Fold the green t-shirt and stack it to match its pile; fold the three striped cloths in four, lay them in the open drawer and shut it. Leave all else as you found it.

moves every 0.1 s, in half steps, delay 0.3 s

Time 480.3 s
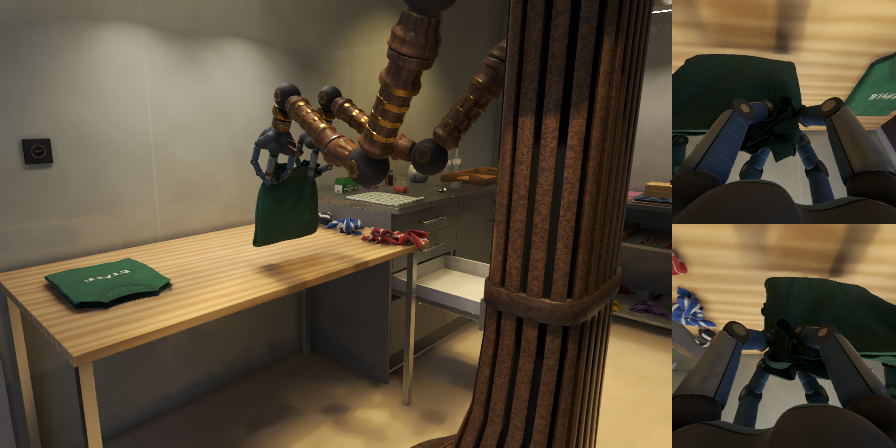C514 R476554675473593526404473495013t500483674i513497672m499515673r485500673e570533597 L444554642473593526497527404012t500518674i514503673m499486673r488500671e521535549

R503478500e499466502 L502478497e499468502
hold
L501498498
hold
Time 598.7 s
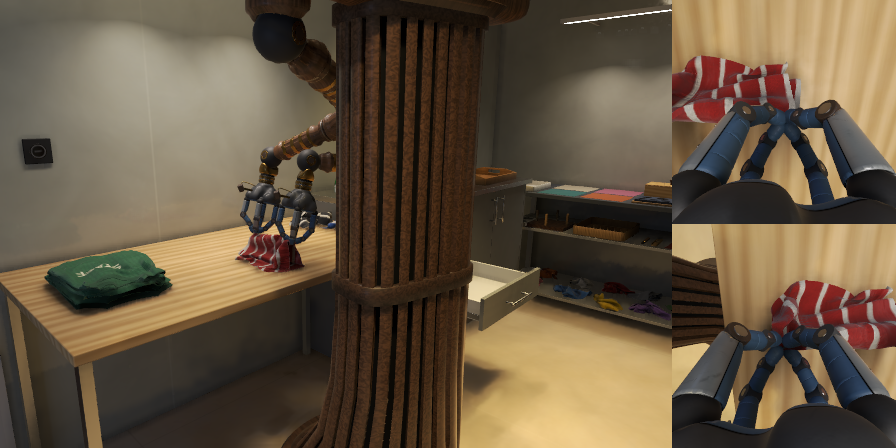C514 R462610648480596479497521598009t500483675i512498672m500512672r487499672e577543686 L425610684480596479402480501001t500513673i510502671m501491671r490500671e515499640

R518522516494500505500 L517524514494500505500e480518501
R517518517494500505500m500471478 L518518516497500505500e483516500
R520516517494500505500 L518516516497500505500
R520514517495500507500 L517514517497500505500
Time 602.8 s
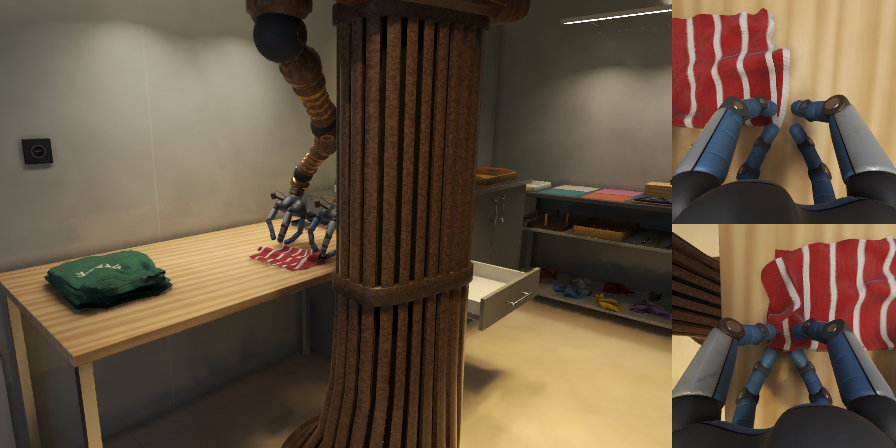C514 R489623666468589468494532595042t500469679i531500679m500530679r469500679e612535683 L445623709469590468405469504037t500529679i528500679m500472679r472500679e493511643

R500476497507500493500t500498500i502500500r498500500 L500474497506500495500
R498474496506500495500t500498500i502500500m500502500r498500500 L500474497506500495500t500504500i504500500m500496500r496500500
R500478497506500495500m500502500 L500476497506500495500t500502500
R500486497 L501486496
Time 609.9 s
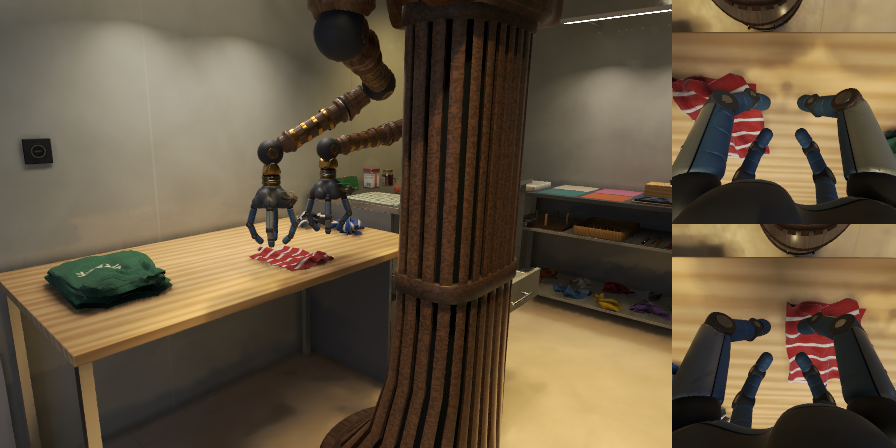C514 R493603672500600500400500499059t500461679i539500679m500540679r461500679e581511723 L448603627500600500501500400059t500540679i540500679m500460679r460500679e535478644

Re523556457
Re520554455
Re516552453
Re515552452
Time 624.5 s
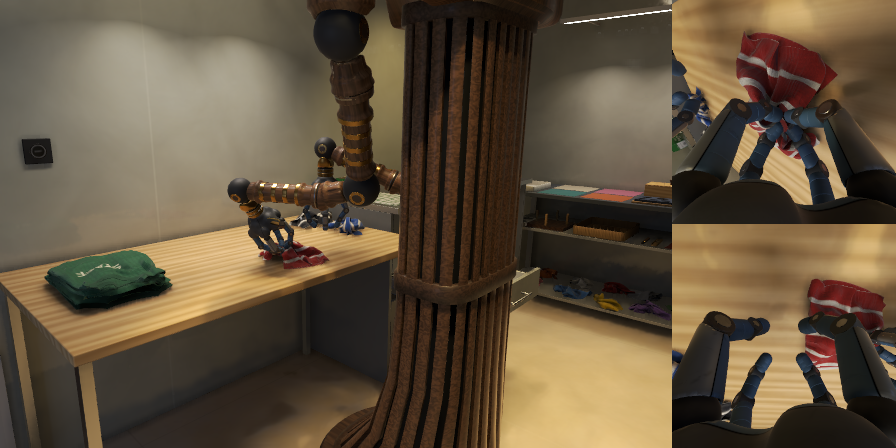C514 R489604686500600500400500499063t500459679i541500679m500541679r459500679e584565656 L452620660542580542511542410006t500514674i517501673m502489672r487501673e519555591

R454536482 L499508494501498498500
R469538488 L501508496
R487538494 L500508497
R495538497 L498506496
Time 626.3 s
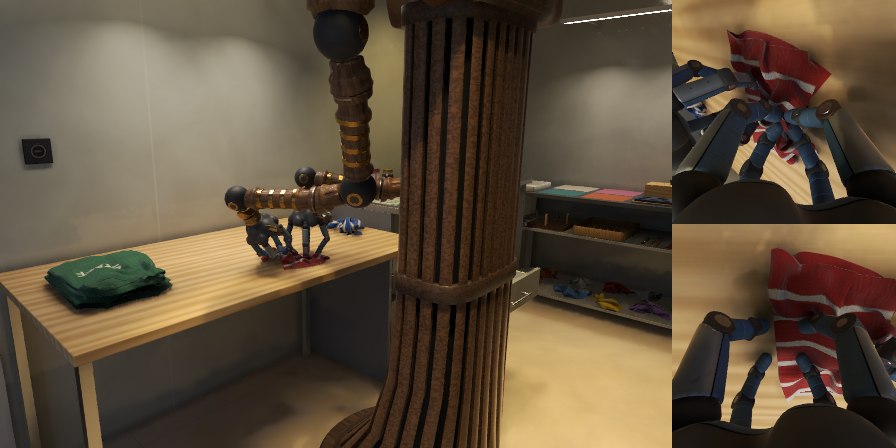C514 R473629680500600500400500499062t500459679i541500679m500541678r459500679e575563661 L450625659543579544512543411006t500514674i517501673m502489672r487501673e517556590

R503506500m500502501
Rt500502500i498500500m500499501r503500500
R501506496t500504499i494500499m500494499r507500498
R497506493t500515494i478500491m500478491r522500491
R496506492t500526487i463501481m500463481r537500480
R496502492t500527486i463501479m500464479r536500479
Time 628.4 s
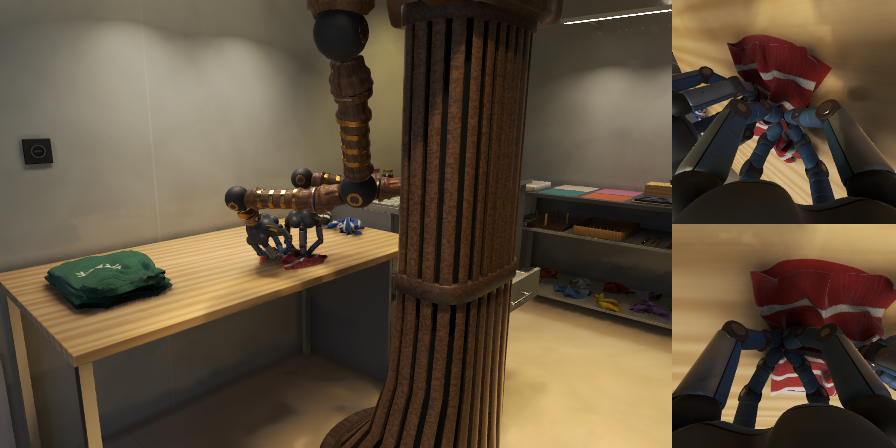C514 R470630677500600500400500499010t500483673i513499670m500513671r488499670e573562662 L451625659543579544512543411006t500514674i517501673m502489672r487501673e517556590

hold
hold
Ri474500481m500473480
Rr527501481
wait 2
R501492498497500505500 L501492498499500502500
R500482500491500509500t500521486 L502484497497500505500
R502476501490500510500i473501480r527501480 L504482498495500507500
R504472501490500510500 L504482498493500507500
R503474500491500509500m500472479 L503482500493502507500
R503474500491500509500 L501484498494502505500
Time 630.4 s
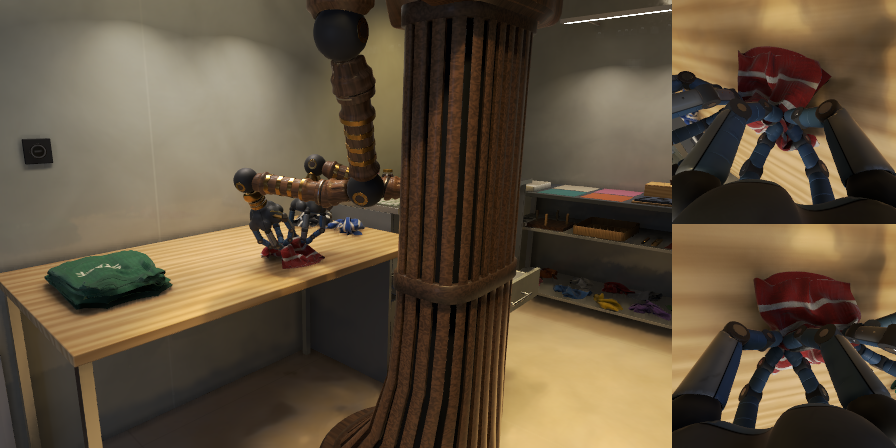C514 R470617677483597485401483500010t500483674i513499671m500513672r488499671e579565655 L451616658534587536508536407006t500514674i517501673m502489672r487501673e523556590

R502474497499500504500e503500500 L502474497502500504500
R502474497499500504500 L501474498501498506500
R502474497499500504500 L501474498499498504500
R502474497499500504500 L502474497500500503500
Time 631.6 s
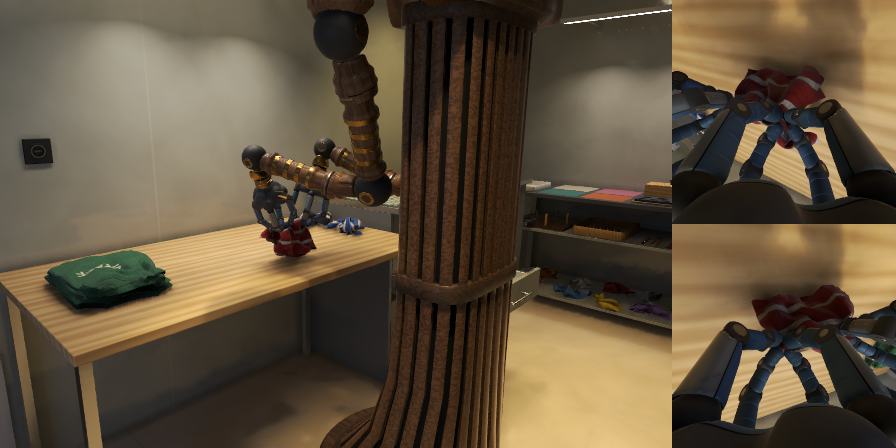C514 R470600677472594484404471501010t500483674i512499671m500513672r488499671e581567650 L452599658523590536506536407006t500514674i517501673m502489672r487501673e528555588

R502474497498500506500 L502474497502500504500
R502474497498500506500 L502474497501498506500
R502474497501500506500 L502476497
R502476497 L502476497500500503500
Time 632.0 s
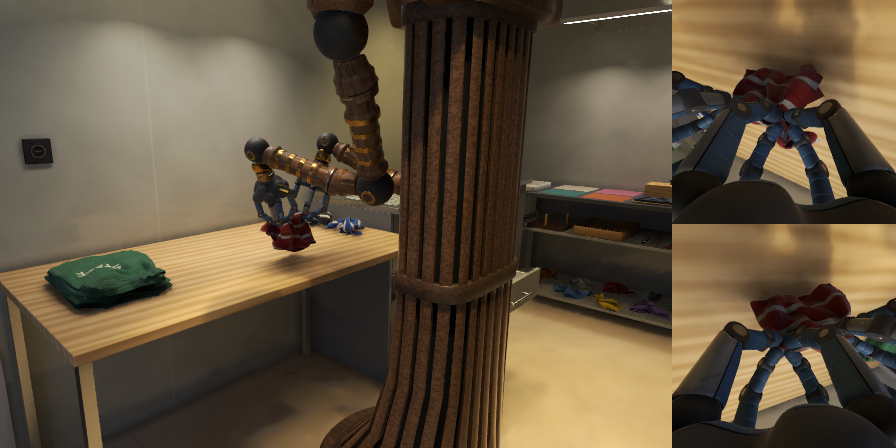C514 R471594677468593483405468502010t500483674i512499671m500513672r488499671e581567649 L452594658520591536505536407006t500514674i517501673m502489672r487501673e529554589

R501486498500500503500 L501486498500500503500
R501494498499500502500
hold
L501498496
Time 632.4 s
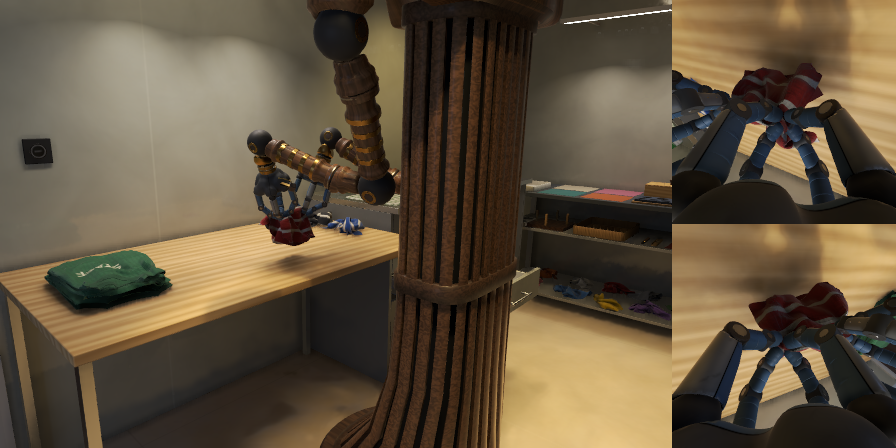C514 R471589677465592483407464502010t500483674i512499671m500513672r488499671e582567649 L452589657517592537505536407006t500514674i517501673m502489672r487501673e530554589

hold
hold
L500498497
hold
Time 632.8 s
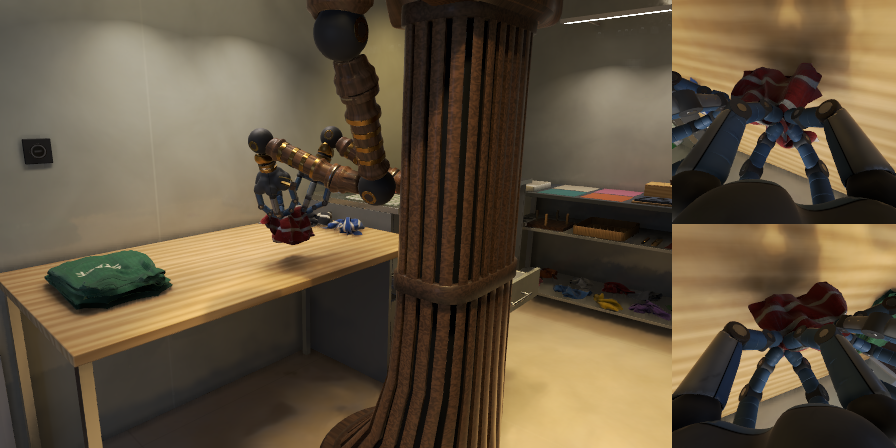C514 R471588677464592483407464502010t500483674i512499671m500513672r488499671e582567649 L452588657516592536504536407006t500514674i517501673m502489672r487501673e530554589

hold
hold
L501498496
hold
hold
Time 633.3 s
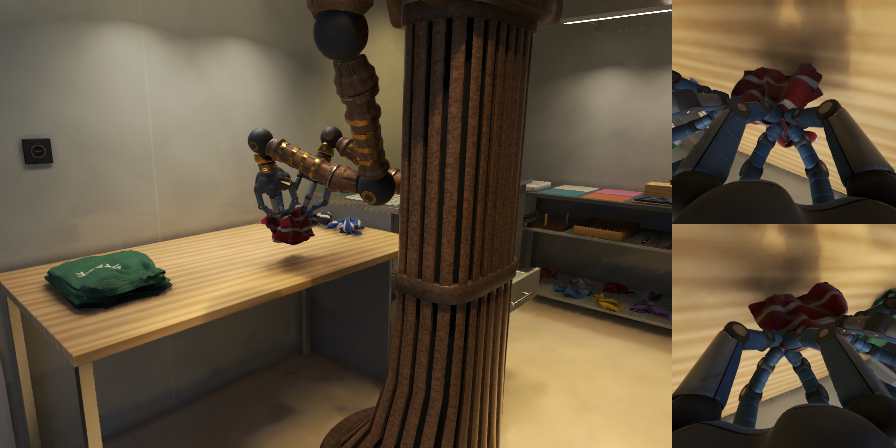C514 R471588677464592483407464502010t500483674i512499671m500513672r488499671e582567649 L452588657517592536504536407006t500514674i517501673m502489672r487501673e530554589

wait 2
B499498500
B495494500
R502498497 B489487500
B482479500
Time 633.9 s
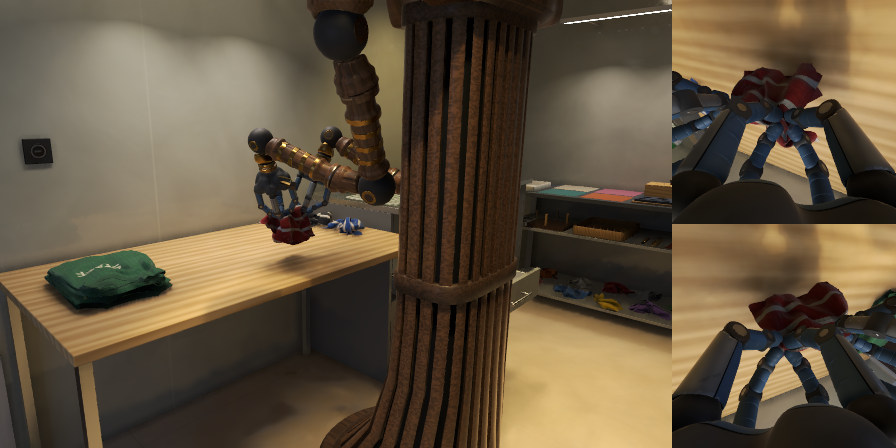C514 R471588677464592483407464502010t500483674i512499671m500513672r488499671e582567649 L452588657517592536504536407006t500514674i517501673m502489672r487501673e530554589

B476472500
B471467500
B467462500
B464457501
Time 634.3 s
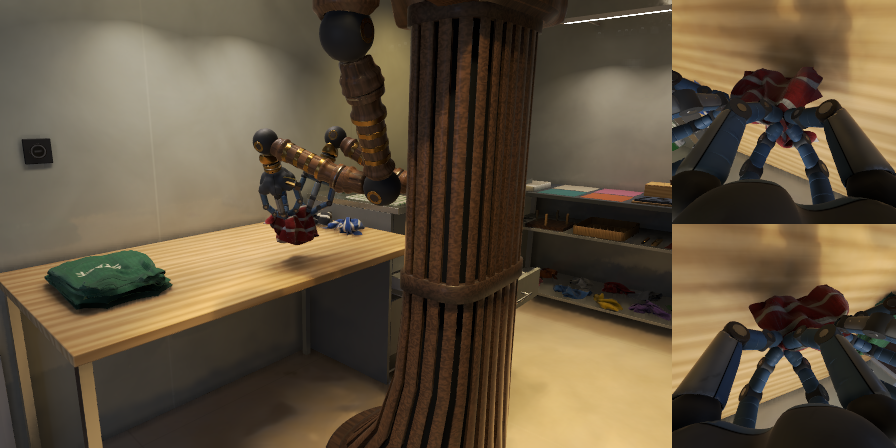C514 R477588677465592483407464502010t500483674i512499671m500513672r488499671e589567649 L458588658517592536505536407006t500514674i517501673m502489672r487501673e537554589

L500500500 B461454501
B459452500
B458450500
B457449500
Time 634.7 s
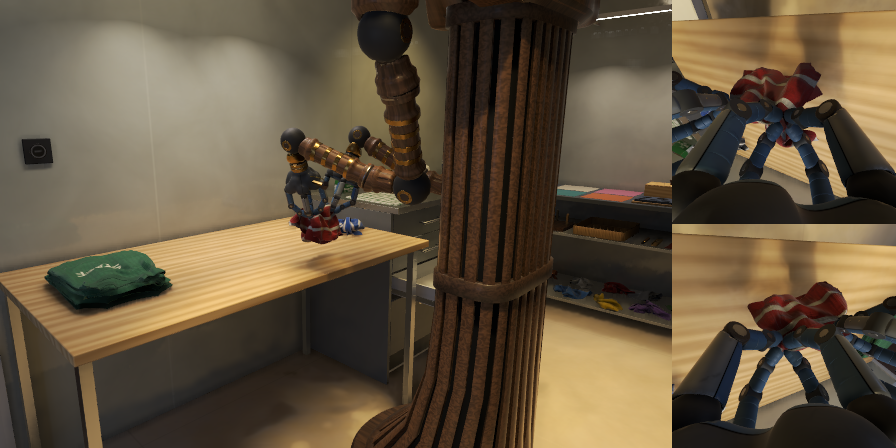C514 R500588679464592483407464502010t500483674i512499671m500513672r488499671e611567651 L481588660517592536505536407006t500514674i517501673m502489672r487501673e559554591

B457449500
B459451500
B461454501
B464458501
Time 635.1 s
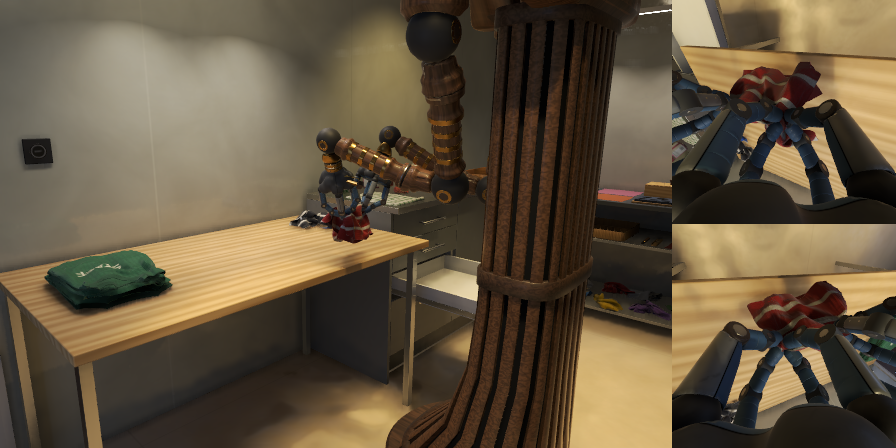C514 R529588682464592483407464502010t500483674i512499671m500513672r488499671e640567654 L510588663516592536505536407006t500514674i517501673m502489672r487501673e588554594

B468463500
B473468500
B478474500
B483480500
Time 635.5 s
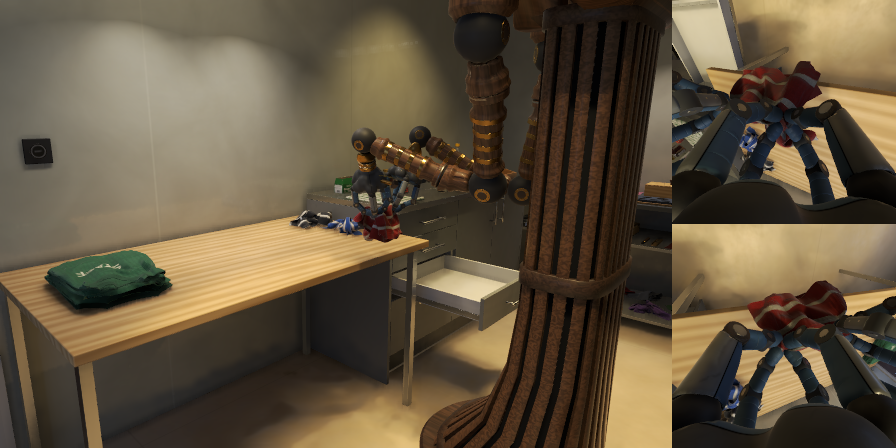C514 R556588684464592482407464502010t500483674i512499671m500513672r488499671e667567657 L537588665516592536505536407006t500514674i517501673m502489672r487501673e615554597

B489487500
B495494500
B499497500
B500493500
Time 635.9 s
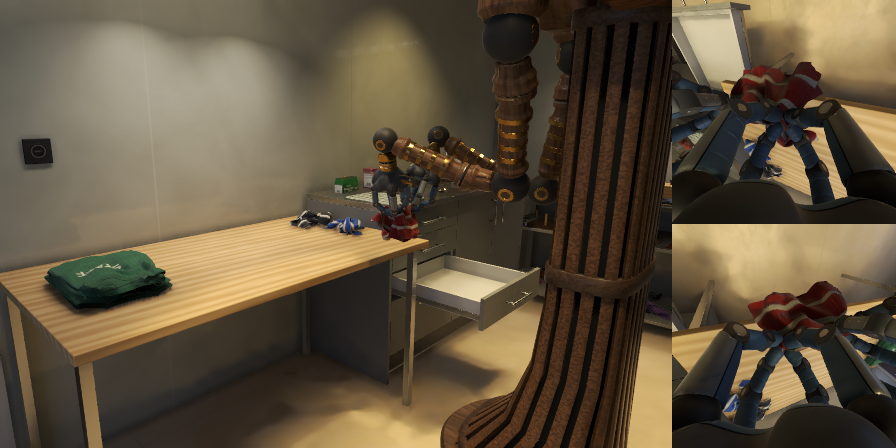C514 R572588686464592482407464502010t500483674i512499671m500513672r488499671e683567659 L553588667516592536505536407006t500514674i517501673m502489672r487501673e631554598

B499486501
B498479501
B498472500
B497466499
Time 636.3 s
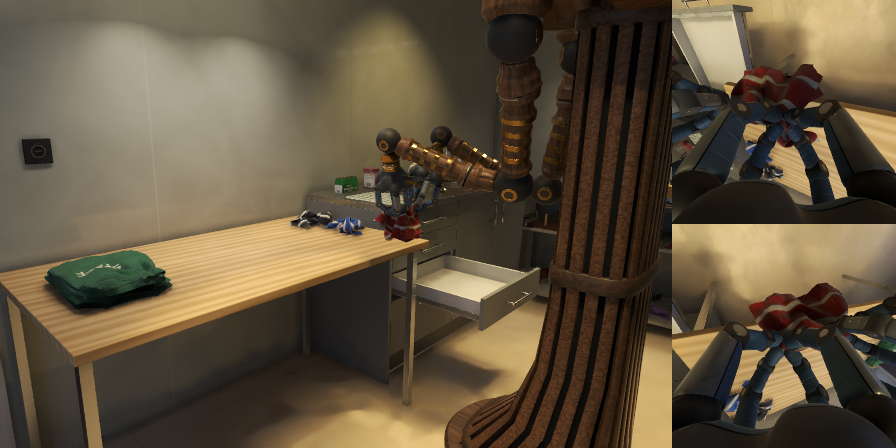C514 R574588687464592483407464501010t500483674i512499671m500513672r488499671e685567660 L555588667517592537505536407006t500514674i517501673m502489672r487501673e634554599

B497462500
B497457501
B497453501
B496449500
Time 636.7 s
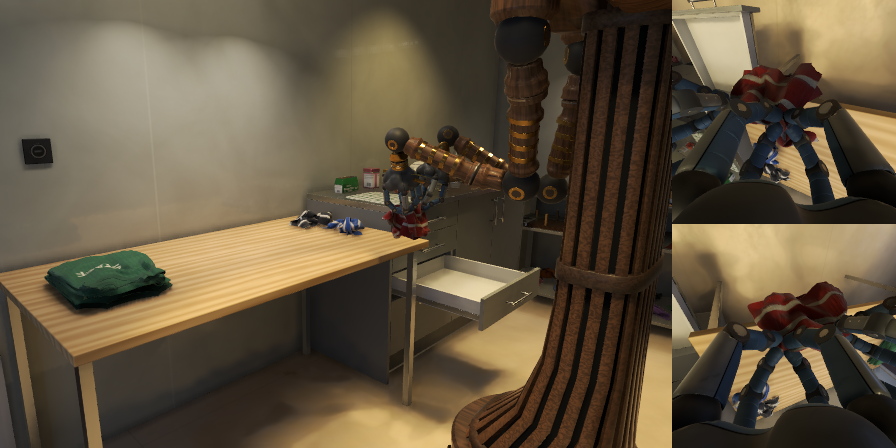C514 R583588695464592483407464502010t500483674i512499671m500513672r488499671e694567667 L564588675517592537505536407006t500514674i517501673m502489672r487501673e643554607

B496446500
B496442500
B496440500
B496439500
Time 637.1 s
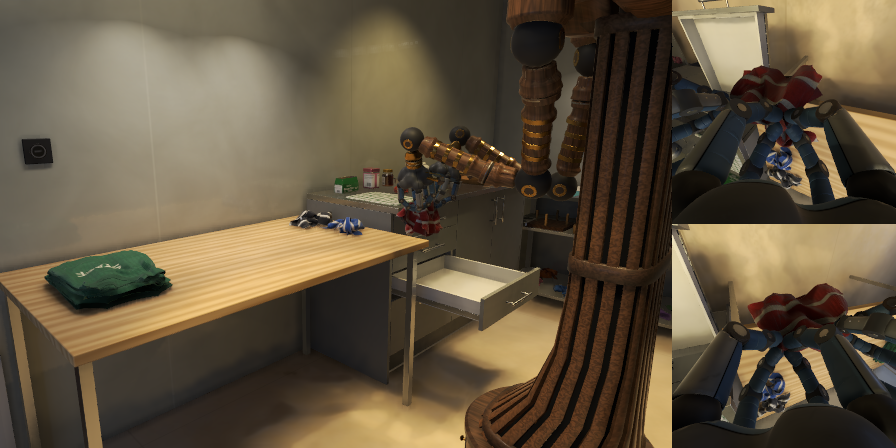C514 R598588708464592482407464501010t500483674i512499671m500513672r488499671e710567681 L579588689517592537505536407006t500514674i517501673m502489672r487501673e658554621

B495438500
B495437501
B496437501
B496439500
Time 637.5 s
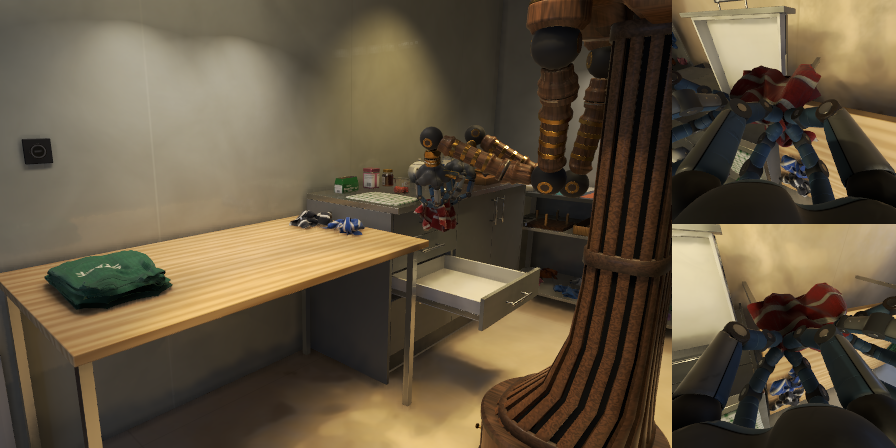C514 R619588726464592482407464501010t500483674i512499671m500513672r488499671e730567699 L600588707516592536505536407006t500514674i517501673m502489672r487501673e678554639

B495441500
B496443500
R499498494 B496446500
B496449500
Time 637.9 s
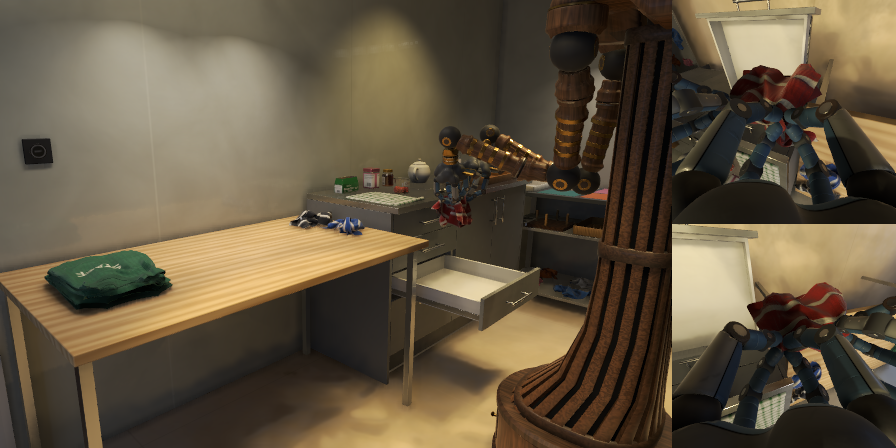C514 R640588745464592482407464501010t500483674i512499671m500513672r488499671e750567718 L621588726516592536505536407006t500514674i517501673m502489672r487501673e699554658

B497453501
B497458501
B497464500
B498469500
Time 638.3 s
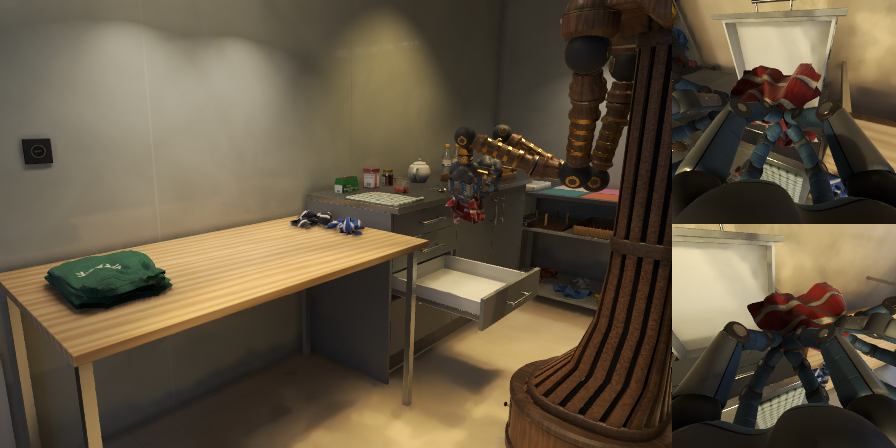C514 R656588760464592482407464501010t500483674i512499671m500513672r488499671e769567734 L637588740516592536505536407006t500514674i517501673m502489672r487501673e718554674

B498474500
B498480500
B499487500
B500493500
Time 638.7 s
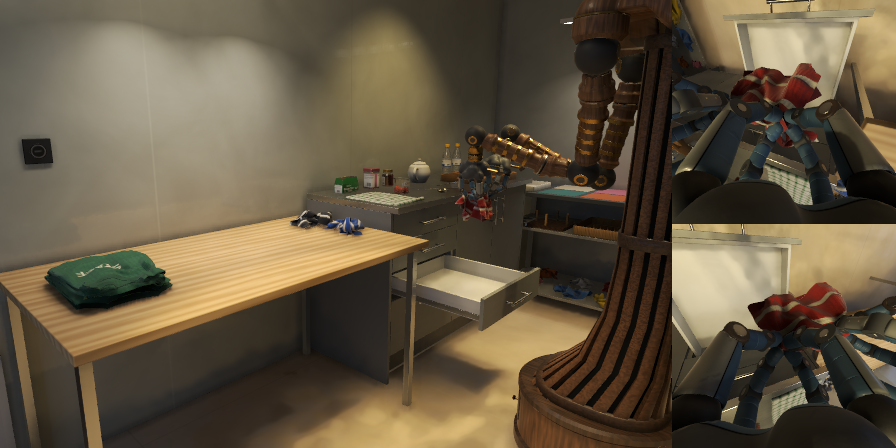C514 R670588773464592482407464501010t500483674i512499671m500513672r488499671e781567746 L651588753516592536505536407006t500514674i517501673m502489672r487501673e730554685

hold
hold
hold
hold
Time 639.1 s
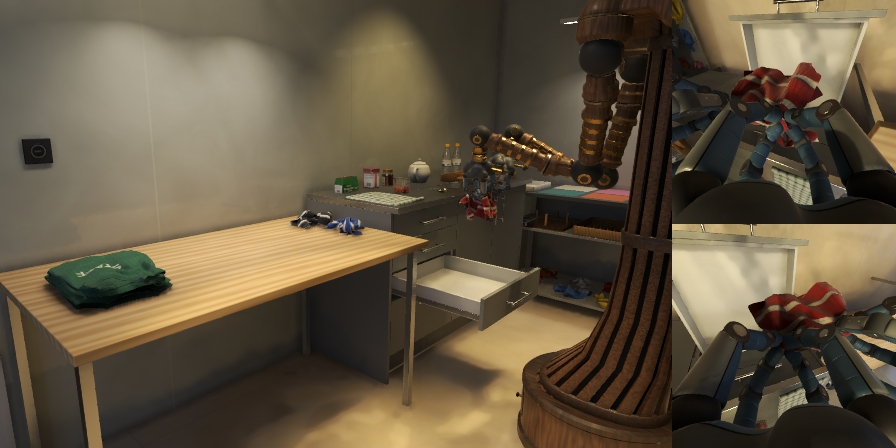C514 R675588777464592482407464501010t500483674i512499671m500513672r488499671e786567750 L656588758516592536505536407006t500514674i517501673m502489672r487501673e735554690

hold
hold
hold
hold
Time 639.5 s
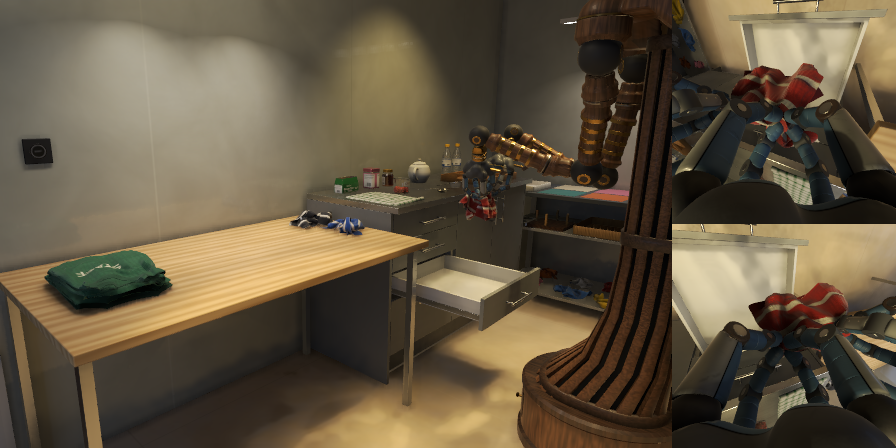C514 R674588777464592482407464501010t500483674i512499671m500513672r488499671e786567750 L656588757516592537505536407006t500514674i517501673m502489672r487501673e735554690

hold
hold
R501502498 L501502498
R501508498e501508506 L501508498e498510503
R501518496e500520507 L501518496e498520503
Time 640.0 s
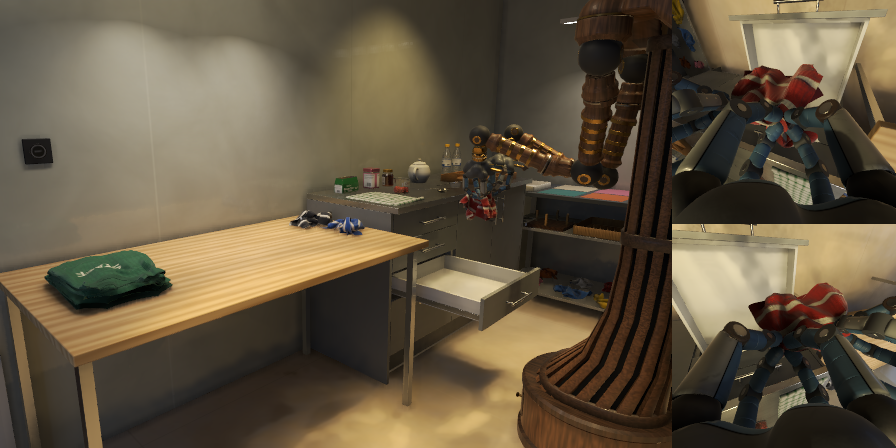C514 R675588777464592482407464501010t500483674i512499671m500513672r488499671e786567750 L656588758516592537505536407006t500514674i517501673m502489672r487501673e735554690

R501528496e500530507 L501528496e498530503
R501536498e501536506 L501536498e498536503
R501544498e500540500 L501544498e497542500
R500548497e500542497 L500548497e497542498
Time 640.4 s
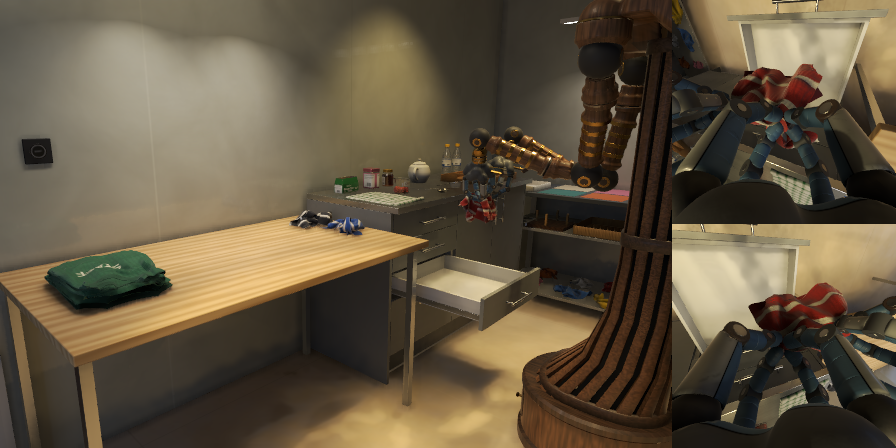C514 R675591777464592482407464501010t500483674i512499671m500513672r488499671e786569750 L656591757516592536505536407006t500514674i517501673m502489672r487501673e735557690

R500546497e498540499 L500546497e498542499
R502540497e500540503 L500540497e497540500
R502536497e501538506 L501538498e498540503
R501538498e501538506 L501538498e498540503
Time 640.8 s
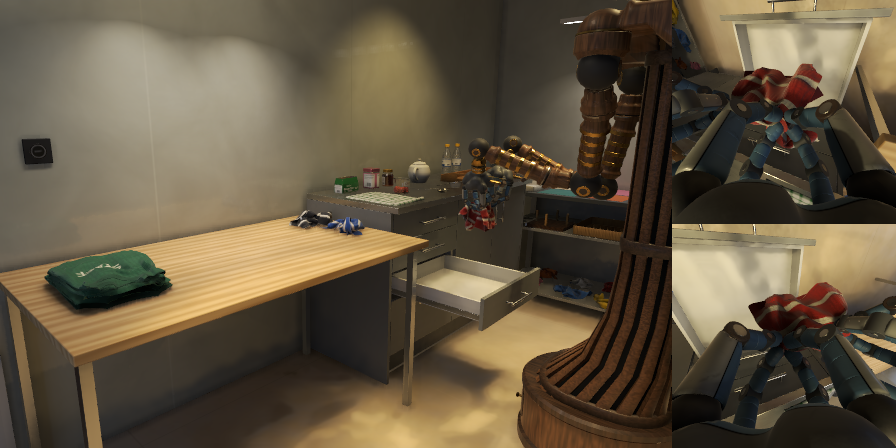C514 R675600777464592482407464501010t500483674i512499671m500513672r488499671e786578749 L656601758516592536505536407006t500514674i517501673m502489672r487501673e735566689

R500538497e500538507 L501536498e498538503
R500538497e501538506 L500538497e498538503
R501536498e500538507 L500536497e498538503
R501538498e499540504 L500538497e497540500
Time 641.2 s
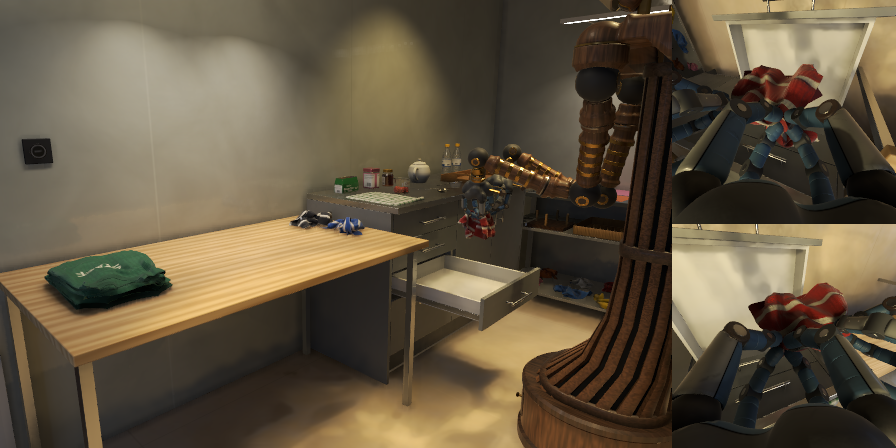C514 R675611777464592482407464501010t500483674i512499671m500513672r488499671e786587748 L656611758516592537505536407006t500514674i517501673m502489672r487501673e735575689

R502536497e501538506 L501538498e499540502
R501538496e501538506 L502538497e499538502
R500536497e500538507 L502536497e498538503
R501536498e500538507 L500536497e498540503
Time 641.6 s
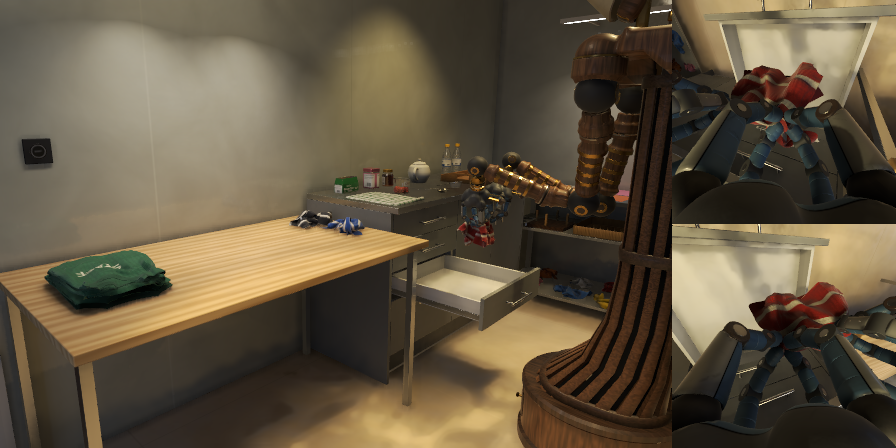C514 R675620777464592482407464501010t500483674i512499671m500513672r488499671e786596748 L656620758516592537505536407006t500514674i517501673m502489672r487501673e735583689

R501538498e501538506 L500536497e498540503
R501540498e500538503 L500540497e497540500
R500538497e499538504 L501538498e498538503
R500536497e500538507 L501536498e498538503
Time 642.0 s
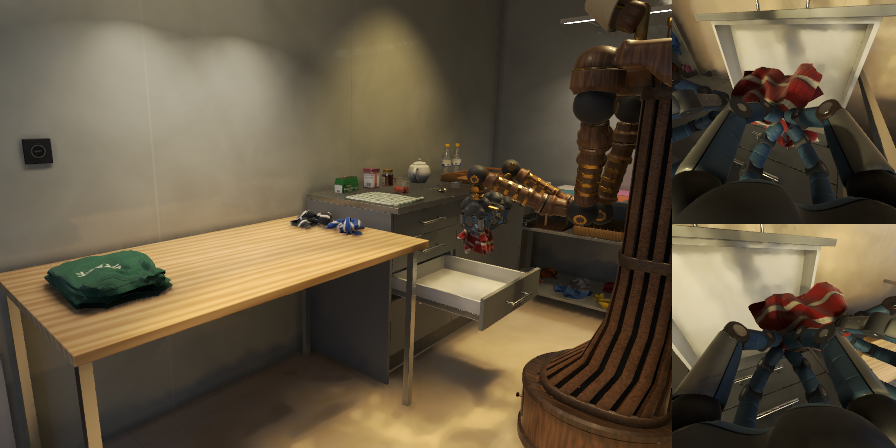C514 R675628777464592482407464501010t500483674i512499671m500513672r488499671e786605749 L656629758516592537505536407006t500514674i517501673m502489672r487501673e735592689

R501536498e500538507 L501536498e498538503
R501538498e499538504 L500538497e497540500
R500536497e501538506 L500536497e498538503
R501528496e501536513 L501530498e498536506
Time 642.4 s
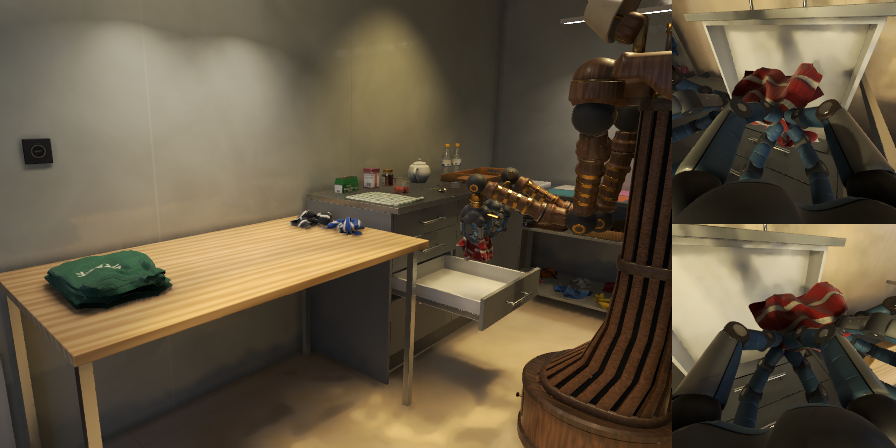C514 R675637777464592482407464501010t500483674i512499671m500513672r488499671e786614749 L656637758516592537505536407006t500514674i517501673m502489672r487501673e735601689

R502518497e501530516 L501520498e497530508
R501508498
hold
hold
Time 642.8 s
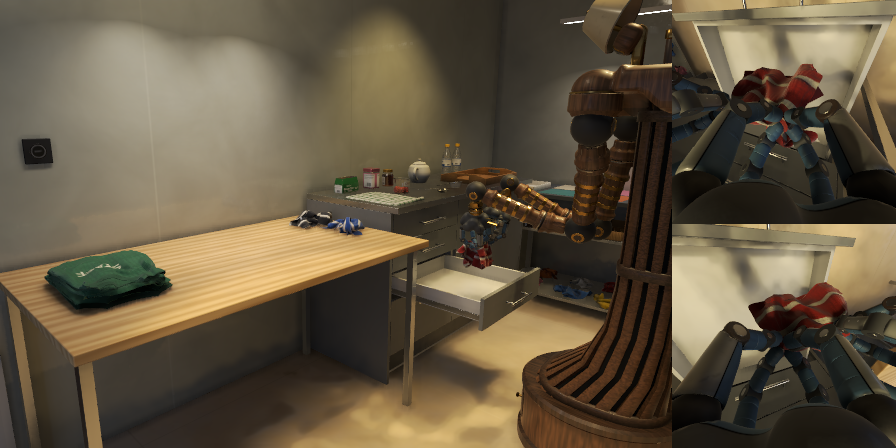C514 R675644777464592482407464501010t500483674i512499671m500513672r488499671e786622749 L656644758516592537505536407006t500514674i517501673m502489672r487501673e735610689

hold
hold
hold
R501500498
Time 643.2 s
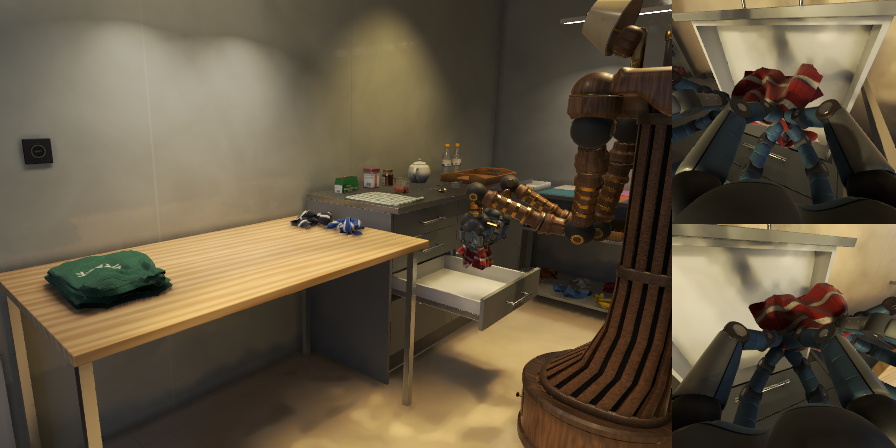C514 R675645777464592482407464501010t500483674i512499671m500513672r488499671e786624750 L656645758516592537505536407006t500514674i517501673m502489672r487501673e735612690

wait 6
Le483514483
Le469526464
L500500497e466526461
Le467522464
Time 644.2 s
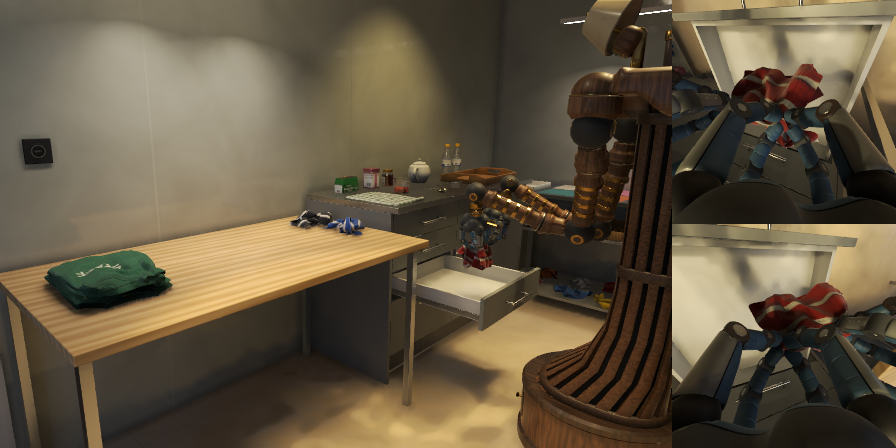C514 R675645777464592482407464501010t500483674i512499671m500513672r488499671e786624750 L656645758516592537505536407006t500514674i517501673m502489672r487501673e735612690

Le467522464
Le465520466
Le465518466
Le466514468
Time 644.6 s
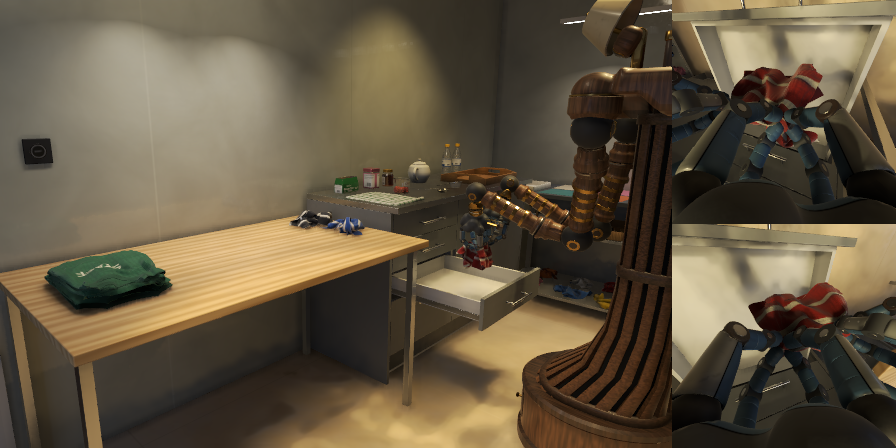C514 R675645777464592482407464501010t500483674i512499671m500513672r488499671e786624750 L656646757516592536505536407006t500514674i517501673m502489672r487501673e728617681

Le468512470
Le468512472
Le470510474
Le470508476
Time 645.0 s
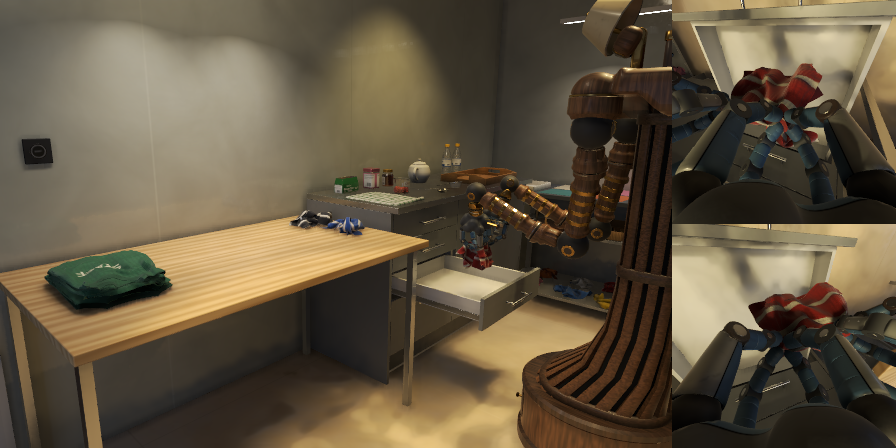C514 R675645777464592482407464501010t500483674i512499671m500513672r488499671e786624750 L656645758516592536505536407006t500514674i517501673m502489672r487501673e721621673

Le473506479
Le477506481
Le479504485
Le482504487
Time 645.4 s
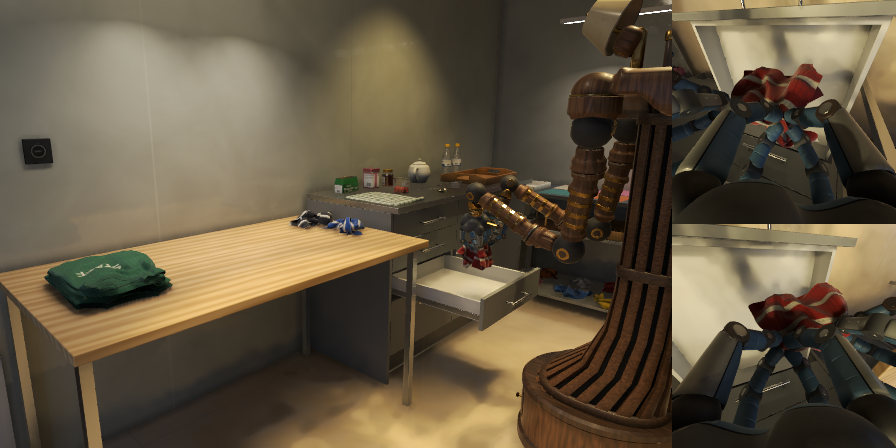C514 R675645777464592482407464501010t500483674i512499671m500513672r488499671e786624750 L656645758516592536505536407006t500514674i517501673m502489672r487501673e714623667

Le484502488
Le485502490
Le487502491
hold
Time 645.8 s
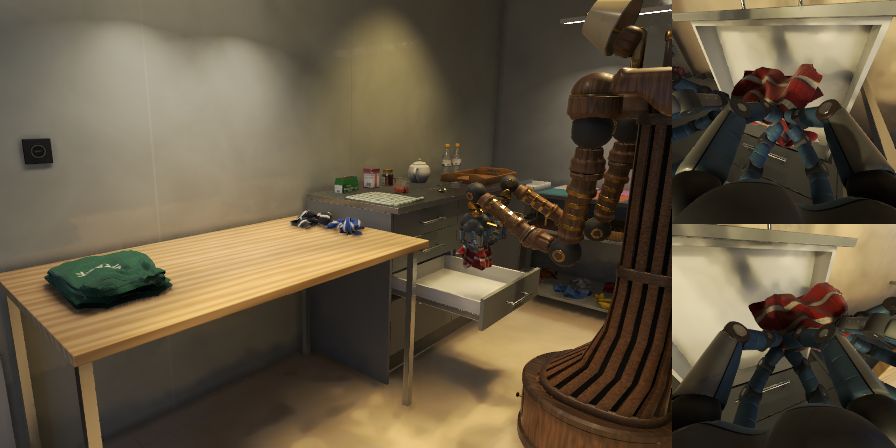C514 R675645777464592482407464501010t500483674i512499671m500513672r488499671e786624750 L656646758516592536505536407006t500514674i517501673m502489672r487501673e709625663

Le487500494
hold
Le489500495
hold
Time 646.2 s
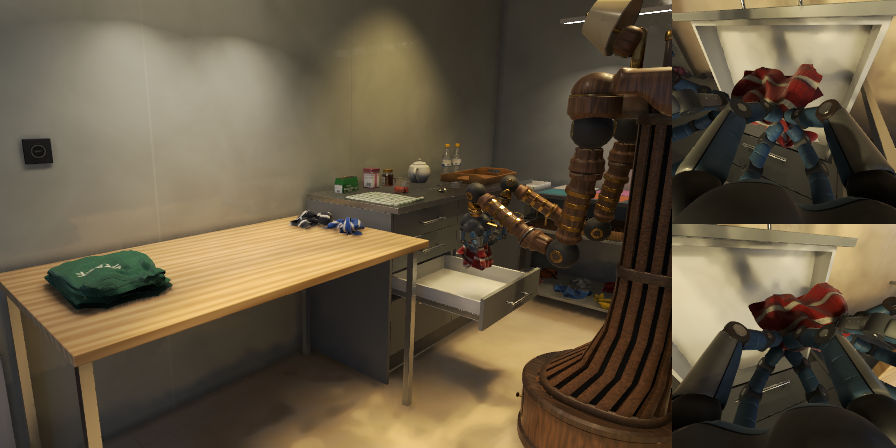C514 R675645777464592482407464501010t500483674i512499671m500513672r488499671e786624750 L656646758516592536505536407006t500514674i517501673m502489672r487501673e706625661

hold
Re493502493 Le494500498
Re489502485
Re489502485
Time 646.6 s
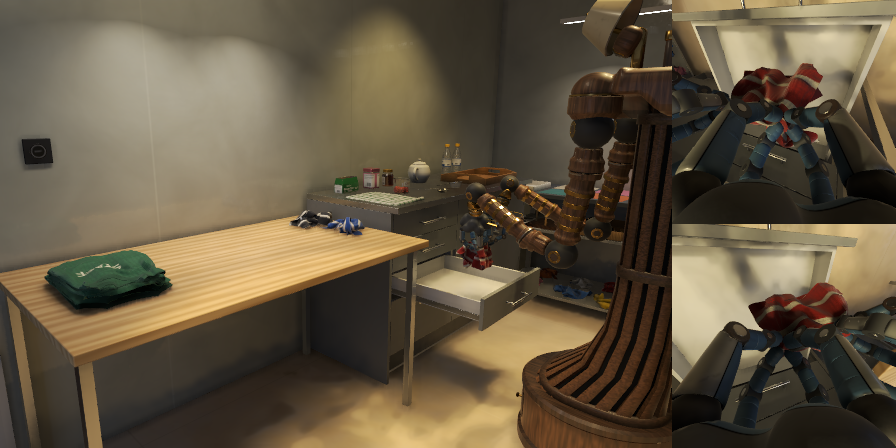C514 R675645777464592482407464501010t500483674i512499671m500513672r488499671e786624750 L656646757516592536505536407006t500514674i517501673m502489672r487501673e704625659

Re489502487
Re489502487
hold
Re491500491
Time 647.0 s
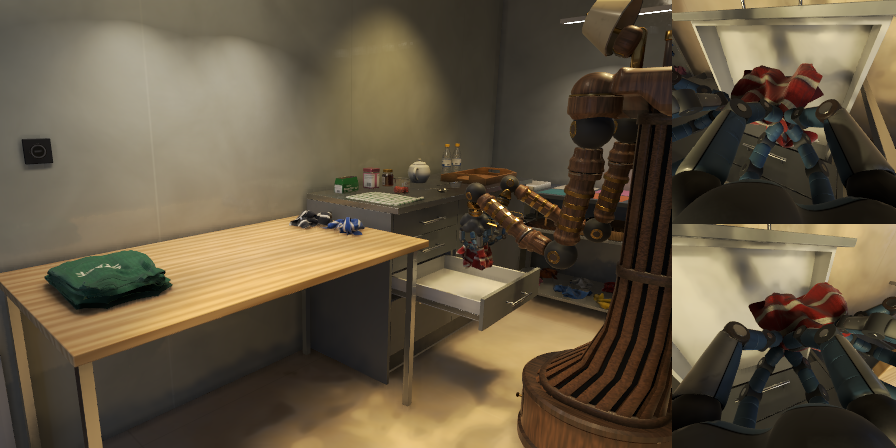C514 R675645777464592482407464501010t500483674i512499671m500513672r488499671e784625747 L656646757516592537505536407006t500514674i517501673m502489672r487501673e703625658

hold
Re491500491
hold
Re493500493
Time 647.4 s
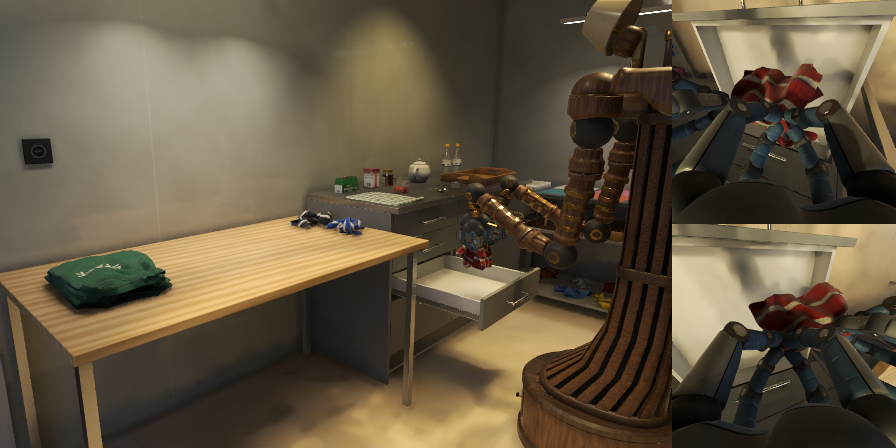C514 R675645777464592482407464501010t500483674i512499671m500513672r488499671e782625744 L656646757516592537505536407006t500514674i517501673m502489672r487501673e703625658

hold
hold
Re493500495
hold
